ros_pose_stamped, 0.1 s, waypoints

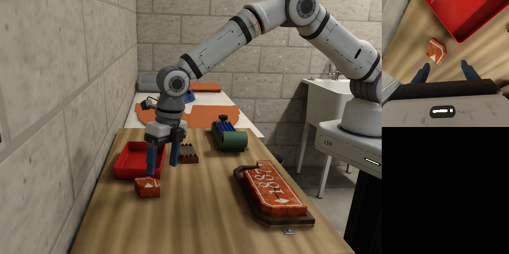R 749 -88 80, 12 0 -99, -89 -44 -11, 79. Base. Camera 1018 586 436, -44 -84 -32, -89 45 3
pose: {position: {x: 0.7485, y: -0.0875, z: 0.0800}, orientation: {x: -0.848, y: 0.527, z: -0.052, w: 0.030}}
gripper: {position: 0.0790}
base: {forward: 0.0000, left: 0.0000, turn_left: 0.000}

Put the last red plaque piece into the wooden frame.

pose: {position: {x: 0.7801, y: -0.0946, z: 0.0717}, orientation: {x: -0.871, y: 0.491, z: -0.028, w: 0.015}}
base: {forward: -0.0005, left: 0.0000, turn_left: 0.000}
